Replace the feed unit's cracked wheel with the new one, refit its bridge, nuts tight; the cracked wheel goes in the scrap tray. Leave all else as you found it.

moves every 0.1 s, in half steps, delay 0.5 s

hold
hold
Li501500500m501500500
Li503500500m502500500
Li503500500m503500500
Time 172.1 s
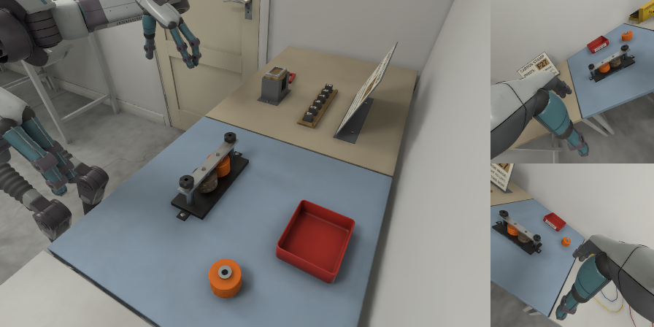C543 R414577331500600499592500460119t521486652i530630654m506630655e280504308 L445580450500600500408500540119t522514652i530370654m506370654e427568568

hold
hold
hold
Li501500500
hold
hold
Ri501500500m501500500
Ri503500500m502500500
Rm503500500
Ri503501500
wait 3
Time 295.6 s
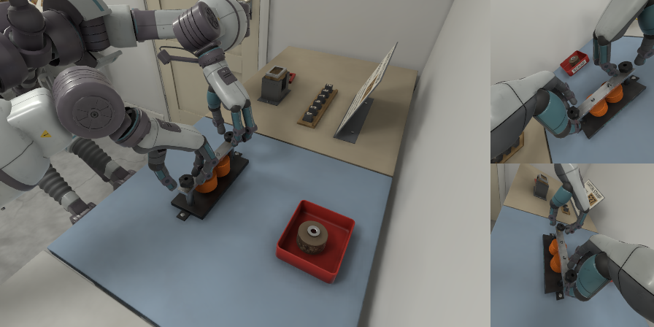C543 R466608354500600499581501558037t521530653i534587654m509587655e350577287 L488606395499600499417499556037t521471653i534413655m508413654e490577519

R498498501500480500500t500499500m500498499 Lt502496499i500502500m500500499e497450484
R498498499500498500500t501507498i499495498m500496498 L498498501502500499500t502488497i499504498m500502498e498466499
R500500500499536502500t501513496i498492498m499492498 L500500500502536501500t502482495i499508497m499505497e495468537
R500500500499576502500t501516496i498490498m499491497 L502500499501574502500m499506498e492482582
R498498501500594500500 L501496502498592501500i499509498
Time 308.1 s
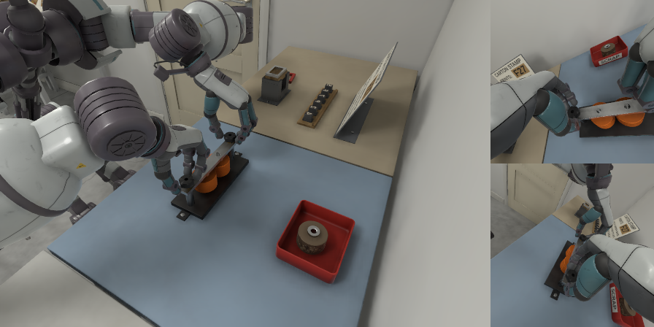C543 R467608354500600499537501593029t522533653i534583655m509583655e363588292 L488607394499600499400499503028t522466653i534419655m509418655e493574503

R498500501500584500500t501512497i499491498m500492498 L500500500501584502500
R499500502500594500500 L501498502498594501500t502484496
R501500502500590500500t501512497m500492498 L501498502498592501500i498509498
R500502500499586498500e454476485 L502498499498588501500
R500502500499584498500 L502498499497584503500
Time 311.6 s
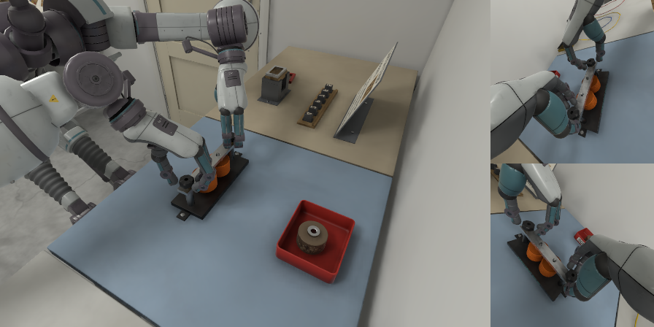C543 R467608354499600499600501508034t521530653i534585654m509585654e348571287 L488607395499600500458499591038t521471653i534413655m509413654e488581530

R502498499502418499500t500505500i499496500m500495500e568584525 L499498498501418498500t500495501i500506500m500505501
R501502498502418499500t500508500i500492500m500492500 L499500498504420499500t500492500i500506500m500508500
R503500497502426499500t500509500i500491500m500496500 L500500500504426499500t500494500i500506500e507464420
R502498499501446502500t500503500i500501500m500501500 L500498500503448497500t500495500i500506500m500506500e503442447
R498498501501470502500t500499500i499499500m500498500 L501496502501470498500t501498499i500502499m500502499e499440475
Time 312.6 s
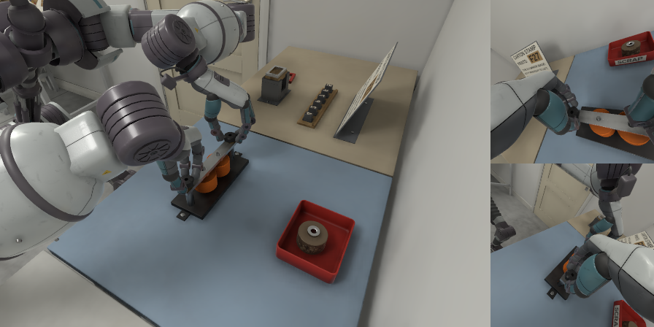C543 R467609354500600500520500598027t521536653i534583655m509583655e367588293 L488607394500600500401500485025t521466654i534420655m509420655e493568500

R501500502502590499500i498487496 L500498500499592502500
R501500502499586498500e454474487 L500498500498588501500
R501500502499582498500e468468491 L500498500496584501500
R501502502499580498500e484464495 L502498499497582503500
R501502502500580500500 L501498498499580502500
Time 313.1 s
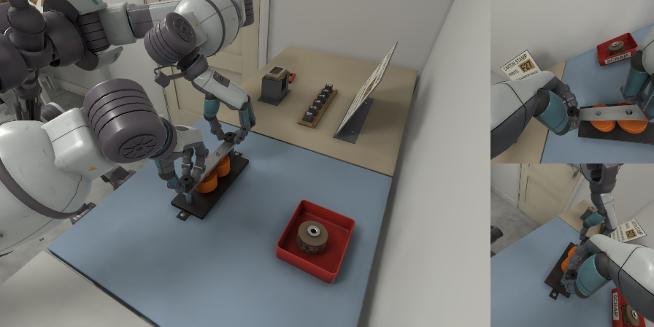C543 R467609354499600499558501582022t521538652i534580654m508580654e356587289 L488607395500600501403500525021t522463653i533420655m508422654e491564515

R500502500500580500500 L499498498499580502500
R502502499500580500500e541484510 L499500498499580502500
R502502501498580501500 L499498498499580502500t503473491m500512496
R502502499498580501500 L499498498501580502500e510540470
R502504499498582501500 L499498498501582502500e514572443
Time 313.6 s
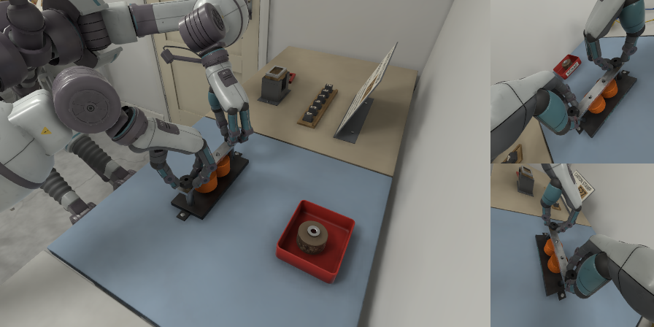C543 R467608354499600500598501517022t522537653i534580654m508580654e349579287 L489607395501600501450499587021t521463653i534421655m508422654e487569532

R502504499499592502500t502527491e593484536 L499500496502592501500t502474492i498513496m500511496e515602412
R502504499499598502500t501522493i498490497m500491497e602484546 L499500498502598501500t502479494i498510497m500508497e513586391
R502504499497574503500t500508498i499496499m500496499e576470537 L499500498502576501500t501492498i499504499m500503499
R501502498497542503500t501500500i500501500m500501500e543454524 L499500498502542501500t500500499i500499500m500499500
Rt501500500e513458509 L498498499504516499500t499500500
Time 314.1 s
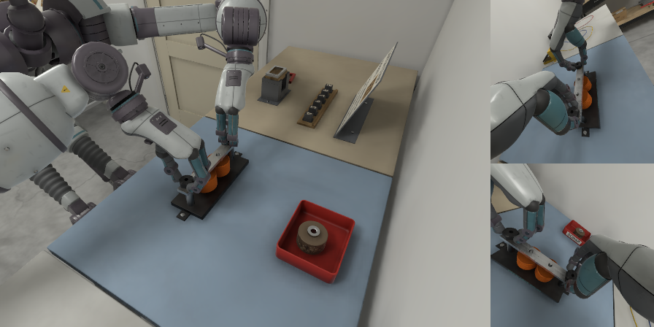C543 R467608355501600501580500439022t522537653i534579654m508579654e364576291 L489607394501600500530500595021t521464653i534422655m509422654e488581527

R500504500499498502500i500502500m500501500e496466499 L498500501504498499500t499500500i500499500m500499500
R499504498499458502500t501501500i500502500m500501500e459464483 L500500500504458499500t499500500i500499500m500499500
R498502499501418502500t501499500i500503500m500503500 L500500500502418499500t499501500i500497500m500497500e490484576
R494498500502404499500t501496499i500505500m500505500 L497500503499404498500t500505500i500494500m500493500e487474586
R495498497502408499500t500495499m500505500e409532463 L496500501498408499500t500506500i499494500
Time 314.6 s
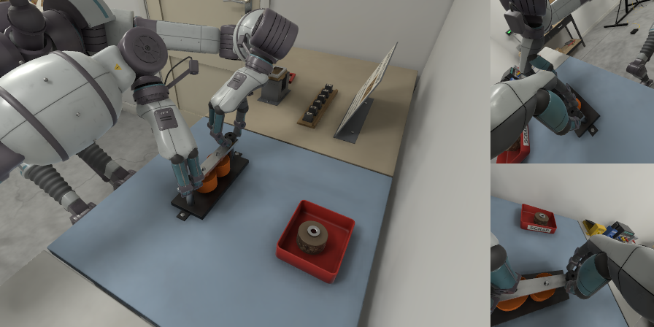C543 R467608355501600500536500407025t521534653i534580654m508580654e378568298 L489607394500600499575501566025t523466653i534420655m509421655e491592510

R499498496502412499500 L498500501498412499500t500503500
R501502498504414499500t499498500 L501502502498414499500i500499500e492474536
R499500498503416497500t499500501i500501501 L501502502499416498500e498464520
R498498499503416497500 L501498502499416498500
R499496498504418499500m501500500 L498498501499418498500e507476483
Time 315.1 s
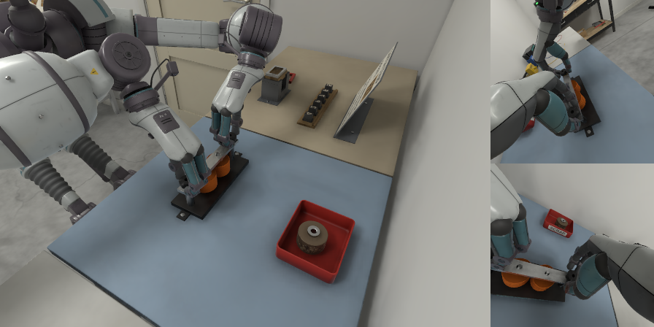C543 R467608355499600499580500440032t522531653i534585654m508584654e361566290 L489607394500600501528499596033t521470653i534415655m509416655e488587525

R501498498502418499500 L500502500499418498500
R503498497502418499500e504516501 L502502499499418498500
R501500498502420499500e525530507 L499500498501420498500
R502496499502420499500t500502500i500497500e548564514 L500498500501420498500t500498500i500503500m500502500
R499502498502418501500t500506500i500494500m500496501e565572522 L500500500501418498500t500494500i500506500m500505500
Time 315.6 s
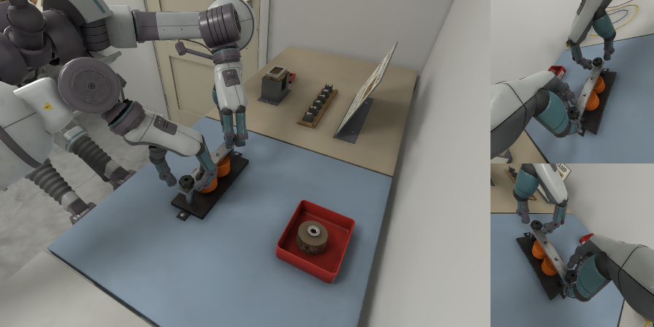C543 R466609354499600499599501515038t521529653i534587655m508587654e347572286 L488607395499600501452499588038t521471653i534413655m509413655e488580528

R501502498502418501500i500494500m500492501 L502500499503418497500i500506500m500505500
R502500499502424501500t500505500i500494500m500495500 L500500500503424497500t500495500i500506500m500505500e507466414
R501498502501444502500t500505500i500498500m500499500 L498498501503444497500t500495500i500506500m500505500e503438449
R498498501501468502500t500505500m500501499 L501496502503468497500t500499500i500501500m500505500e499440471
Rt500505499i499494499m500496499 Lt501489497i499505498m500504498e498454492
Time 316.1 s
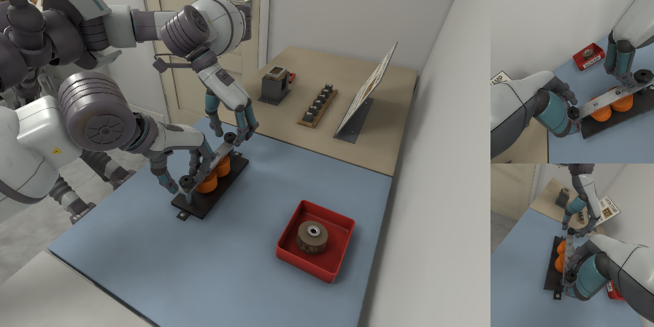C543 R467608354500600499563501578036t521530653i534585655m509586654e356584289 L488607395499600499405499532035t521470653i534415655m509414655e492577512

R498500501498510501500t502515495i498488496m499490496 L500500500502508499500t503478493i498510496m499508496e497464511
R501498502498550501500t503524491i498484495m499485494 L500500500500550500500t503474492i497513496m499510495e494470556
R498500501500586500500t503525491e426480470 L500498500501586502500t503473491i498513496m499511495e490490597
R498498501500596500500t503526491i498485495m499486495 L501496502499594502500t503473491i498514496
R500498500502590499500t504526491e435468480 L500498500498590501500t501473491i498515495e487536594
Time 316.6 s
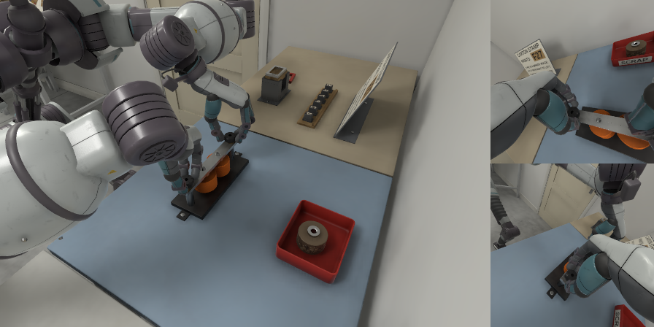C543 R467609354500600501518499598025t521536654i534582655m509582655e366587293 L488607395500600500401500483024t521466654i534421655m509421655e492566500

R500498500501584498500 L500498500496586501500
R500500500499584498500t504527490 L500498500496586501500t500474491
R500500500499584498500 L500498500498584501500e485518559
R500500500499582498500e507494502 L501498498499584502500
R500500500500582500500 L501498498499582502500t500475491m501509496
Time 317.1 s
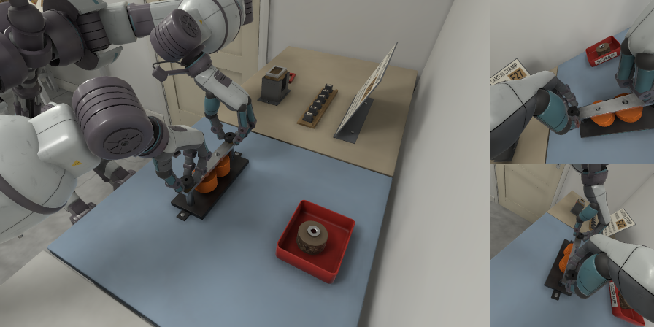C543 R467609354499600499570502572021t520538653i535579654m509579654e352582288 L488607395500600501408499540021t524463653i534421655m508422654e490565519

R502500499500580500500 L499498498499580502500
R502502499498580501500 L499498498499580502500
R499502498498580501500t507528491e567480519 L497498497499582502500t495475491e508538470
R499502498498584501500 L497498497501586502500e513568448
R501502498499592502500 L495498497501594502500t491474491i498517495e515602407
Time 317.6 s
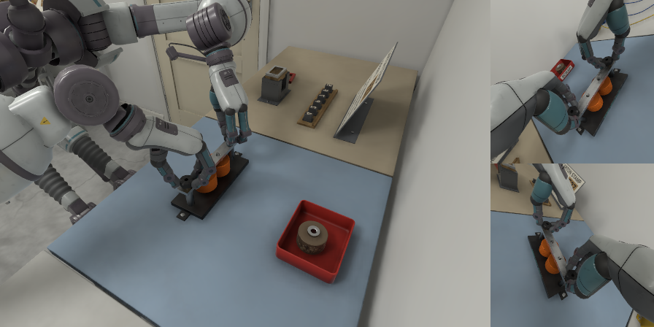C543 R467609355499600500600501503021t520537652i535578654m508579654e351578287 L489607395501600501463499593021t524463653i534420655m508423653e487571532

R501502498499598502500t510526492i497489497m500487495 L495498497501600502500e513590393
R499500498497568503500t513525492i497491497m500488495 L493500498502570501500t490475490
R498500499497528503500t516524493 L493500498504530501500t489475491m500506498
Rt519523494i497493498m499489496
L494498500502504499500t487475491m501504498
